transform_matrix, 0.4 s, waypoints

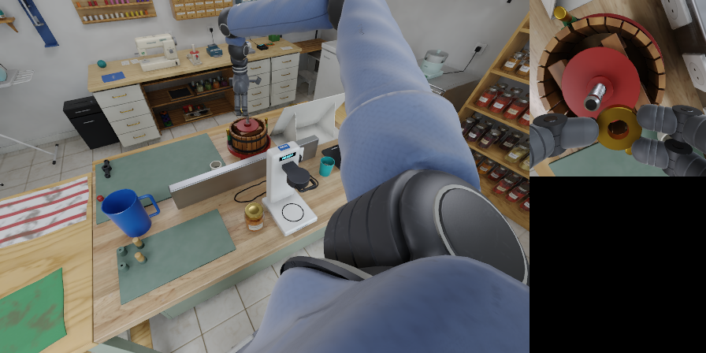R 826 -688 262, 0 -1 -100, -66 75 -1, 28, tips 0 -27 158, 15 24 159, -15 23 160. Base. Head -47 46. Camera 112 -69 807, 47 -50 -72, -73 -68 0
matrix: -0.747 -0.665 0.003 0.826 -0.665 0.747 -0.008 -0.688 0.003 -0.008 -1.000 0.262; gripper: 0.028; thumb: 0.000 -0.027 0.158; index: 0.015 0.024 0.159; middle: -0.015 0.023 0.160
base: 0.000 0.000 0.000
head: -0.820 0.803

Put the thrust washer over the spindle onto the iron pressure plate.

matrix: -0.747 -0.665 0.014 0.834 -0.665 0.747 -0.008 -0.715 -0.005 -0.015 -1.000 0.255; gripper: 0.014; thumb: 0.000 -0.019 0.155; index: 0.015 0.018 0.157; middle: -0.015 0.016 0.156
head: -0.819 0.803
